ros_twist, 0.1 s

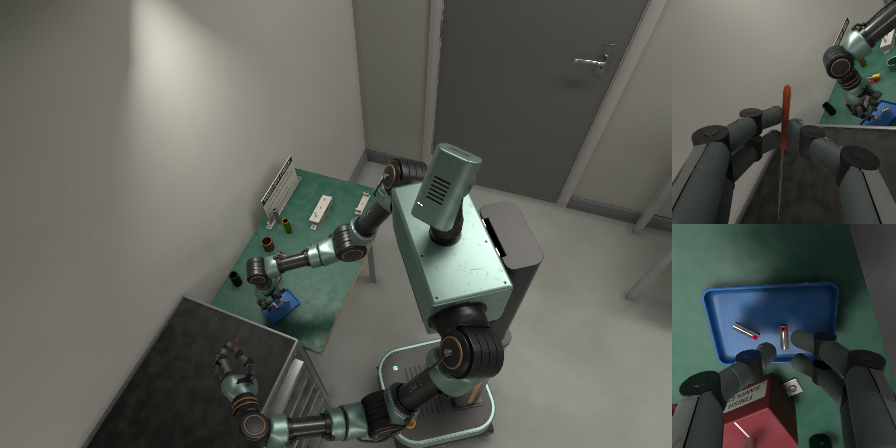R 557 -268 51, 0 0 -100, 86 51 0, 12, tips 0 -15 146, 12 14 147, -12 14 147. L 615 41 427, 22 -95 -22, -71 0 -71, 0, tips 0 10 145, 12 -8 146, -12 -8 146. Base. Camera 293 512 1533, -1 -58 -81, -98 18 -12

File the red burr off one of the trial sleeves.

right_twist: {linear: {x: 0.002, y: 0.000, z: 0.060}, angular: {x: 0.00, y: 0.00, z: -0.35}}
right_gripper: {position: 0.010}
right_thumb: {thumb_x: 0.000, thumb_y: 0.000, thumb_z: 0.000}
right_index: {index_x: 0.000, index_y: 0.000, index_z: 0.000}
right_middle: {middle_x: 0.000, middle_y: 0.000, middle_z: 0.000}
left_twist: {linear: {x: 0.000, y: 0.000, z: 0.000}, angular: {x: 0.00, y: 0.00, z: 0.00}}
left_gripper: {position: 0.000}
left_thumb: {thumb_x: 0.000, thumb_y: 0.000, thumb_z: 0.000}
left_index: {index_x: 0.000, index_y: 0.000, index_z: 0.000}
left_middle: {middle_x: 0.000, middle_y: 0.000, middle_z: 0.000}
cmd_vel: {linear: {x: 0.000, y: 0.000}, angular: {z: 0.00}}
